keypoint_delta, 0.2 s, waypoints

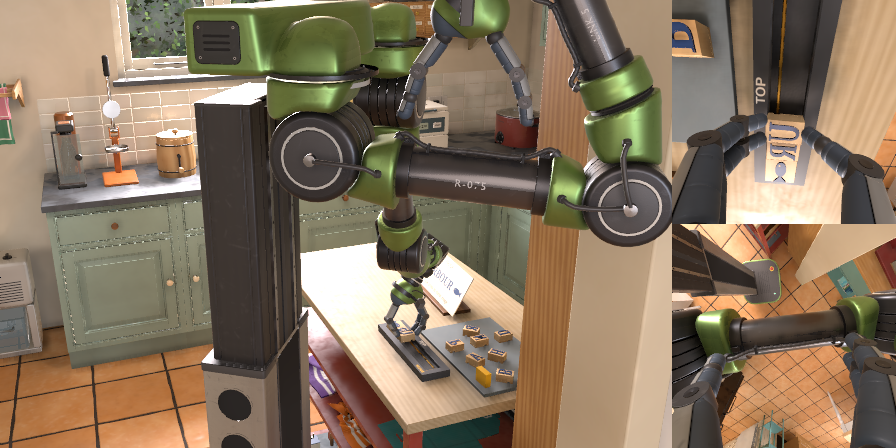R 157 157 858, 0 100 0, 96 0 -27, 126, tips 0 -75 146, 12 74 147, -12 74 147. L 182 923 1723, 2 100 1, -95 2 -32, 37, tips 0 28 145, 12 -26 146, -12 -26 146. Base. Camera 1791, 0 33 94, 100 1 0

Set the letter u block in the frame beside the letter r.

L498507504515499505485500495t500488497i500511497m500511497 B500500500
